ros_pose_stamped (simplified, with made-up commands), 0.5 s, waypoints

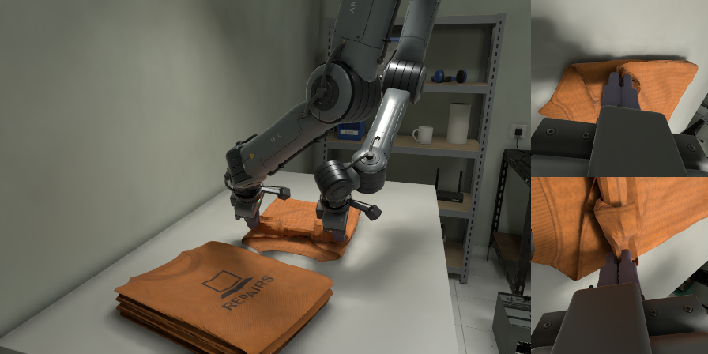R 184 -39 48, 9 -58 -81, 12 -80 59, 7. L 411 -9 49, 20 -56 -80, 12 -80 59, 4. Base. Camera -101 915 459, 44 -86 -26, -89 -46 1
right_pose: {position: {x: 0.1837, y: -0.0393, z: 0.0477}, orientation: {x: 0.948, y: 0.069, z: 0.023, w: 0.309}}
right_gripper: {position: 0.0068}
left_pose: {position: {x: 0.4106, y: -0.0089, z: 0.0486}, orientation: {x: 0.946, y: 0.087, z: 0.080, w: 0.303}}
left_gripper: {position: 0.0041}
base: {forward: 0.0000, left: 0.0000, turn_left: 0.000}

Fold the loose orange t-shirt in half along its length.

right_pose: {position: {x: 0.1839, y: -0.0380, z: 0.0487}, orientation: {x: 0.949, y: 0.069, z: 0.023, w: 0.308}}
right_gripper: {position: 0.0128}
left_pose: {position: {x: 0.4105, y: -0.0080, z: 0.0486}, orientation: {x: 0.946, y: 0.088, z: 0.080, w: 0.302}}
left_gripper: {position: 0.0111}
base: {forward: -0.0001, left: 0.0001, turn_left: 0.000}
